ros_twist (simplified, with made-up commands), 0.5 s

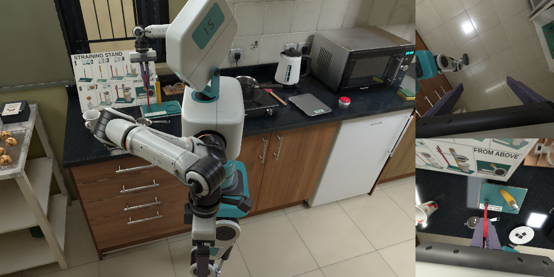R 383 -470 1089, -8 25 -96, -95 -32 0, 7. L 55 520 1172, 0 0 -100, 0 100 0, 128. Base. Camera 55 937 1850, 0 -79 -62, -100 -2 3

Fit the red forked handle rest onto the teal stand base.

right_twist: {linear: {x: -0.001, y: 0.000, z: -0.008}, angular: {x: 0.00, y: 0.00, z: 0.00}}
right_gripper: {position: 0.005}
left_twist: {linear: {x: 0.000, y: 0.000, z: 0.000}, angular: {x: 0.00, y: 0.00, z: 0.00}}
left_gripper: {position: 0.128}
cmd_vel: {linear: {x: 0.000, y: 0.000}, angular: {z: 0.000}}
